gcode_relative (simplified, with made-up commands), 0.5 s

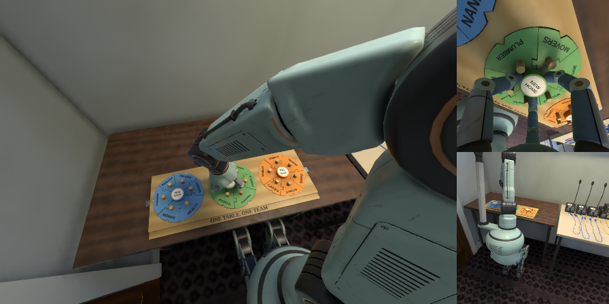R 278 147 823, 3 -20 -98, 38 -90 20, 43, tips 0 -28 146, 26 15 146, -26 15 146. Base. Head -12 56. Camera 59 195 1358, 55 -12 -83, -21 -98 0

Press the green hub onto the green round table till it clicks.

G91 G1 X1.0 Y-6.2 Z5.1 A6.9 B0.4 C-2.0 S26.5
M100 (thumb) 0.0 13.1 -8.1
M100 (index) -14.1 -8.0 -13.0
M100 (middle) 16.1 -9.2 -13.3
